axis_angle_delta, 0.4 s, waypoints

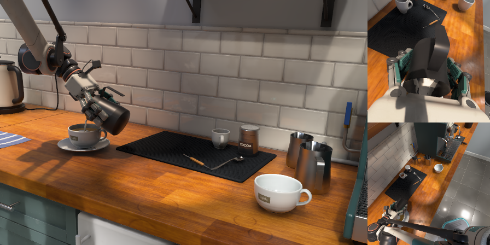R 490 583 119, 61 -43 -67, -57 -82 0, 87. Camera 391 -579 391, 27 93 -24, 96 -27 4

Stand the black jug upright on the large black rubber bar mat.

position: 0.5 -0.3 -0.3; rotation: 0.56 0.83 0.00 14.9; gripper: 7.8
